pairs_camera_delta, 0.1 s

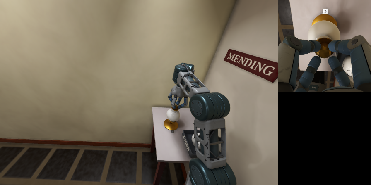R 263 87 720, 0 83 56, 71 39 -58, 28, tips 0 -23 157, 23 0 156, 0 24 156, -24 0 157. Base. Camera 694, 0 -83 -56

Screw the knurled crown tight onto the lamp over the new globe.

position x=-1 y=-23 z=-20 rotation rx=+0.5 ry=-0.4 rz=+1.5 grip=+36 thumb thumb_x=+0 thumb_y=-20 thumb_z=+1 index index_x=+18 index_y=+0 index_z=+1 middle middle_x=+0 middle_y=+19 middle_z=+1 ring ring_x=-21 ring_y=+0 ring_z=+0 | base forward=+0 left=+0 turn_left=+0.0
